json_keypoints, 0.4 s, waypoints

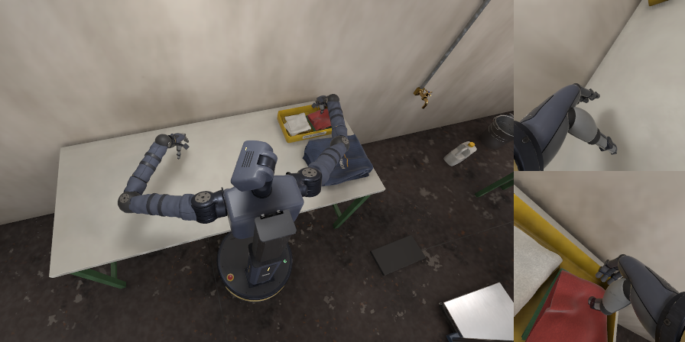R 666 -599 892, 3 -16 -99, 100 -3 3, 41, tips 15 19 124, 21 75 125, 4 75 125, -13 75 122, -28 78 110. L 537 289 943, 0 0 -100, -87 50 0, 96, tips 15 12 123, 21 -101 126, 4 -106 126, -13 -107 122, -28 -105 102. Base. Camera -368 184 2170, 47 -18 -87, -28 -96 5
{"right": {"points": [663.0, -580.4, 1010.7, 635.8, -598.2, 891.2, 696.7, -600.3, 893.2], "thumb": [15.0, 19.1, 124.4], "index": [21.0, 75.1, 125.0], "middle": [4.2, 75.0, 125.2], "ring": [-12.5, 75.2, 121.8], "little": [-27.5, 77.5, 109.6]}, "left": {"points": [536.6, 289.6, 1063.1, 486.2, 317.8, 942.9, 586.9, 260.1, 943.2], "thumb": [14.7, 11.9, 123.1], "index": [21.0, -101.3, 125.6], "middle": [3.7, -106.5, 125.6], "ring": [-12.7, -107.3, 121.9], "little": [-28.1, -104.7, 102.0]}, "base": [0.0, 0.0, 0.000]}

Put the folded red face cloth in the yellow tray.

{"right": {"points": [643.1, -582.0, 1032.2, 611.0, -598.3, 913.1, 676.3, -600.6, 913.8], "thumb": [15.0, 17.0, 124.4], "index": [21.0, 76.7, 125.0], "middle": [4.2, 76.7, 125.2], "ring": [-12.5, 77.4, 121.8], "little": [-27.5, 79.1, 109.6]}, "left": {"points": [536.6, 289.4, 1063.2, 486.2, 317.6, 943.0, 586.9, 259.9, 943.3], "thumb": [14.8, 11.8, 123.3], "index": [21.1, -105.4, 124.1], "middle": [3.8, -105.9, 125.5], "ring": [-12.6, -106.4, 121.9], "little": [-28.0, -104.4, 102.4]}, "base": [0.1, 0.0, 0.000]}
